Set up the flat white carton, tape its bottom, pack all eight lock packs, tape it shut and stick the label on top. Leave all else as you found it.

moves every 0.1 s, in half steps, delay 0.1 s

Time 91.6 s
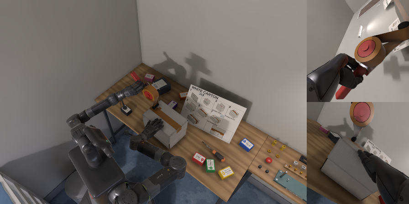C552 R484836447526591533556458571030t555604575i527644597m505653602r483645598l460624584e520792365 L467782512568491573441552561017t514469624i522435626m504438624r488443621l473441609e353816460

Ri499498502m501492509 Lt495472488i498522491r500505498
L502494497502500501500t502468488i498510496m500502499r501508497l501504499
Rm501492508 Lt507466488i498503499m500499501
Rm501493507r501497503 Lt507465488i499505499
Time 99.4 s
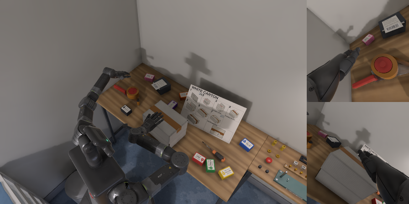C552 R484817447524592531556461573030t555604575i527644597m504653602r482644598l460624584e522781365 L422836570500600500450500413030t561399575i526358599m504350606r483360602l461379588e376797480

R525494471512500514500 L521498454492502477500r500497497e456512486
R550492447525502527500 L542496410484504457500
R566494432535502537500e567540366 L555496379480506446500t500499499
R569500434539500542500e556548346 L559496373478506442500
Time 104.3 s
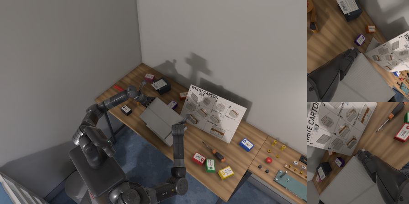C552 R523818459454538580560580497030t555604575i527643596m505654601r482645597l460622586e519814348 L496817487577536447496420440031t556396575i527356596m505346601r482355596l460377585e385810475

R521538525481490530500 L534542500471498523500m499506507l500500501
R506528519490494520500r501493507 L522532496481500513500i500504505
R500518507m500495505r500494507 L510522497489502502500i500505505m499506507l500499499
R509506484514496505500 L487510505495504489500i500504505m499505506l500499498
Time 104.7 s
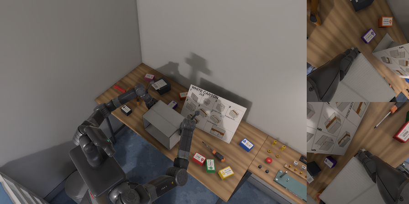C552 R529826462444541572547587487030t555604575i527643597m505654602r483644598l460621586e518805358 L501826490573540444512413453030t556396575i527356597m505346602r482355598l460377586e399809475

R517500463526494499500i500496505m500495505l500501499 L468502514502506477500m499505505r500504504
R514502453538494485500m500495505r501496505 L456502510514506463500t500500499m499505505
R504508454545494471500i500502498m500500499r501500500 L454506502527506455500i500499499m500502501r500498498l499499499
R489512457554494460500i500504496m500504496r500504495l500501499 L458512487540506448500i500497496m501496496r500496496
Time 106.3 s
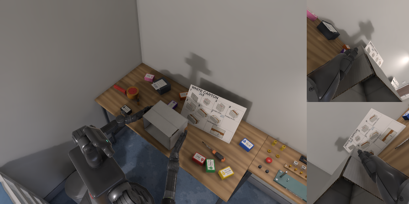C552 R517841441457497590590490543030t555604575i527643597m505653602r483642601l460623585e500840313 L480841479590496457457509410030t556396574i527357597m504346602r483355598l460377585e371847423

R483520486525502476500r500499500 L488522479527496473500
R493506495511500491500r499503496
hold
hold
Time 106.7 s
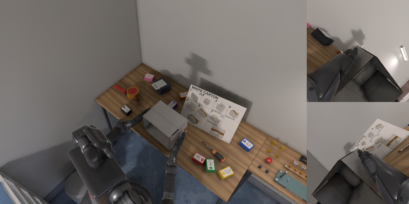C552 R515843440457491590588476540030t555604575i527643597m505653602r482641602l460623585e500840314 L479843476590491458461524411030t556396574i527357597m504346602r483355598l460377585e380850414

R500498500
Rr500503496
Rr500499500 Le515504489
Rr500503496 Le528506481
Re486510500
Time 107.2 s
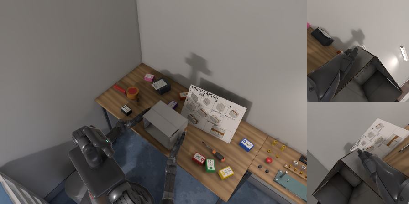C552 R515843440457491590588476540030t555604575i527643597m505653602r483640603l460623585e500840314 L479843476590491458461524411030t556396574i527357597m504346602r483355598l460377585e383851412

Re474514501 Le514502490
Re468518504
Re468516504
Re467516506
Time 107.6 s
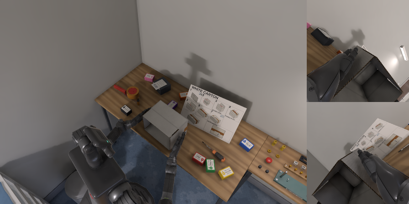C552 R515843440457491590588476540030t555604575i527643597m505653602r483642601l460623585e495843314 L479843476590491458461524411030t556396574i527357597m504346602r483355598l460377585e384851411

Re468514507
Re470514508
Re470512508
Re471512509
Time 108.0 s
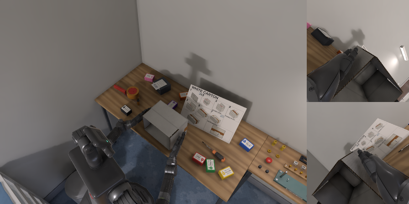C552 R515843440457491590588476540030t555604575i527643597m505653602r483642601l460623585e489846316 L479843476590491458461524411030t556396574i527357597m504346602r483355598l460377585e384851411

R497498505 L504498498
R486500520502504501500e465512524 L513498492500498500500
R477498535502506501500e458512539 L522498486
R471498543502508501500 L527498483500496500500
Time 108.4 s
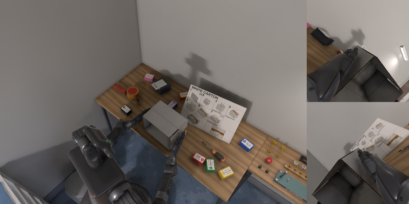C552 R514843441457491590589476540030t555604575i527643597m505653602r483642601l460623585e485847318 L479843476590491458461524411030t556396574i527357597m504346602r483355598l460377585e385851410

R472486539497508505500 L523488489497500505500
R473458527487510515500 L513458499487506515500m500499499
R473432517477508525500i500499500r500500499 L504432508477512525500m500501501r500501501
R475424511473506530500i500499501m500498503r500496503 L503426507472514532500t502501500
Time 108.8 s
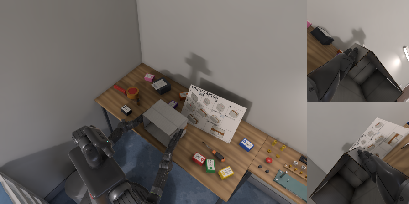C552 R511841448464492593592481534032t555604575i527645595m504655600r482646596l460623585e477849324 L483841475591492460462519410033t556396574i527354593m504343598r482353595l460377585e384851411

R480430510472504532500i500498502m500497503r500499500e547486499 L505432506471514533500i500503504m500503503r500503503e415450629
R487436511470504535500r501496503e560480513 L512438504468514534500t503501501i500504505m500504504r500504504e451452613
R497442510469502539500m500498502r501499500e572472527 L519444501466512537500t503501501i500505506m500505506r500504505e490460593
R503448510467498543500i500498503m501497504r501496503 L524448500464510540500t501500501i500505506m500505505r500503504l500501501e518466584
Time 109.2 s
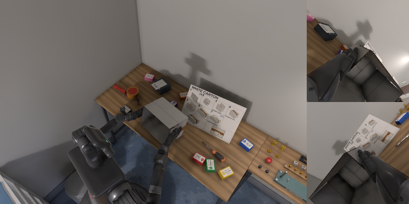C552 R509827449473505596596511526031t555604575i526644595m504655600r482646597l460623585e485846324 L483827478589504454455489411033t558397574i527354594m504343598r482353594l460377585e368842436

R510452510463494548500r500498499e603446545 L531454498459508547500t497499500i500506507
R523460512456490555500r501496502l500499501e633416551 L542462496452506554500m500505506r500505506
R542474513449488562500i501498503m500496505r500499499e637396556 L553474494446502562500i500506507m500505506
R556494515445486566500i501498503r500499498e608396562 L561492494442498564500m500505507r500506506
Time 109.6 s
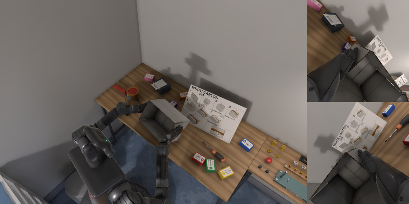C552 R512821450471518594588542519032t555604575i526645595m504655600r482646595l460624584e500839331 L487820479586516451461457418032t556396574i527355595m504344598r482353595l460377585e374837448

R556510515446484565500i501498502r500499499l500498502e578404563 L562512493443496562500i500506507m500506507r500506506
R553524516453484559500i500497504m500496504r500499501l500498503e561408559 L557528492445496556500i500506506m500506507
R543532516459484550500r500499503e540424554 L549536491452498547500i500506506m500507507r500505506
R531536512469488539500i501496504m501495505r500499504l500497503e518446550 L540538489463498535500m500506507r500505506
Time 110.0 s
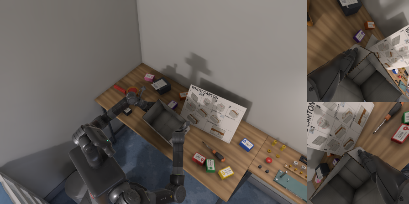C552 R525825452453537580559580498032t555604574i527645595m504655599r482646593l460624584e519816344 L498824481577533446495418443030t555396574i527357597m504346601r482355597l460378586e398825464

R515532510479490529500i501497503m501493507r500499503 L528536488472500522500m500506507
R504526508490494517500l500497503 L518528488482502512500r500504504
R504514498499494512500i500496504m500494507r500499502 L505518496488502503500i500504505
R521498474509494511500m500494507r500498503l500497504 L481500516491502496500
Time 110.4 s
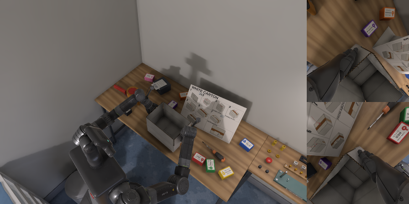C552 R530832453444541572547588487031t555604575i527645596m505654600r482646595l460623584e519812349 L502831481573537442510411455029t555396574i527357598m504347602r482356599l460378586e404823465

R534488460511494513500i500496504m500493507r500498503 L469490527i500504504r500502503
R530490465509498509500i500498501m500495506l500501500 L474490523i500501501m500504504r500499499
Ri500502498m500503498l500502498 Li500497496m500497496r500497497
Rm500505495 L497500500i500496495m500495494r500497496
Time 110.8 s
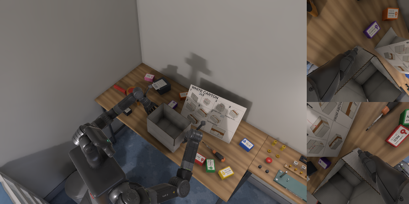C552 R534830448440534573542591492026t555604575i527640599m505648607r482644598l460622587e521813345 L497830485573534441508409458025t555396574i527361602m504352608r482358601l460378586e401822466

Rr500501499l500501499 Li500497496
Li500498498
Rl500500499 Lm500499499
R498496496 L498496496
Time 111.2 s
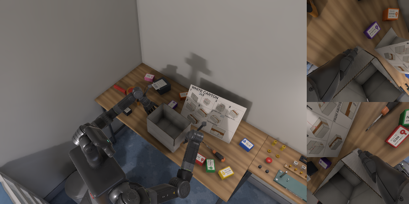C552 R535830448440533573541591493029t555604575i527643597m505653603r482645597l460623585e521813345 L497830485573533440508409459029t555396574i527357597m504347602r482355598l460378586e401822466

L496496495
R498498496l500499501
Rl500502497 L498496496
hold
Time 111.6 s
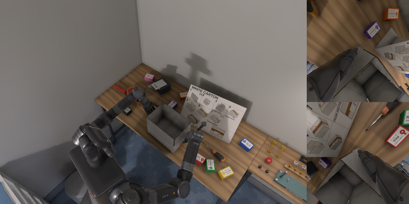C552 R534830448440533573541591493029t555604575i527643597m505653602r482645597l461620589e521813345 L497830485573533440508409459030t555396574i527357597m504347602r482355597l460378586e401822466

hold
R507476436502506494500 L470502515514518500500
R515454376504514488500 L437508533528536503500
R523440324504520483500 L411510549539548504500l500500499
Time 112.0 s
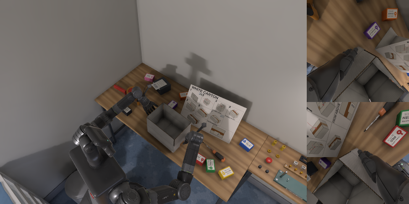C552 R536827438444535575544589492029t555604575i527643597m505653602r482645597l461621588e523816335 L492831488566539436503413451030t555396574i527357597m504347602r482355597l460378586e397821468

R521434313506522482500e515510328 L406510548542550503500
R521434309506522482500e506492323 L404512552542552503500
R521434309506522482500 L403514553542554503500l500499500
R521434309506522482500 L403514553544554504500l500500501
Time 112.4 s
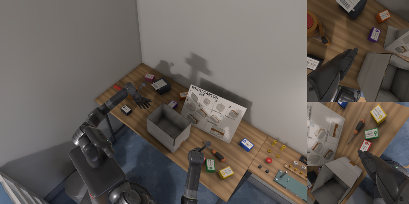C552 R541815403461538584553583487029t555604575i527643597m505653602r482645597l461621588e524816301 L472835498542559431484429431030t555396574i527357597m504347602r482355597l460377585e385815472

R523434310506522482500 L402514551544554504500l500500501
R520440328504520483500 L411510545539548504500
R516446351503516485500e441446359 L422510537535542503500
R512452373504514488500e434470396 L432508533530536502500l500500499
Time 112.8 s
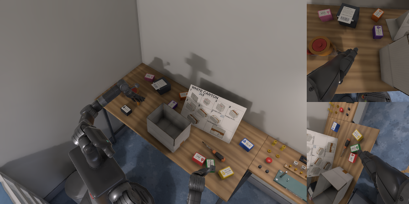C552 R546804370478539590561577481029t555604575i527643597m505653602r482645597l461621588e515806269 L454838507519577439462448423030t555396574i527357597m504347602r482355597l460377585e373809474

R514454377504514488500e431514438 L435510532529536504500l500500499
R516454371502514487500e430544467 L433510535529536504500
R517454362503516485500 L429512538532538503500
R520446345504518483500 L419512541535544503500
